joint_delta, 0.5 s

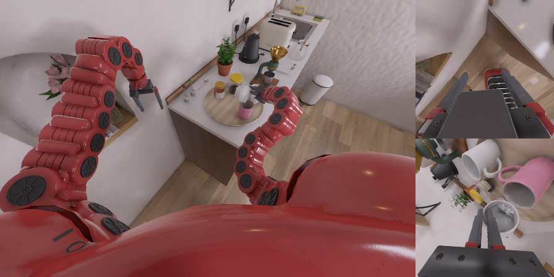R joints 42 10 -23 30 0 -36 -91, 695 -335 179, 86 15 -49, -47 61 -63, 9. L joints 50 35 -32 5 14 -38 19, 655 169 177, 0 0 -100, 0 -100 0, 80. Torso joints 728. Camera 152 -12 669, 50 -9 -86, -17 -98 0

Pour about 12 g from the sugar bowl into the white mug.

R512582543420484514533491 L501500499500500500500500
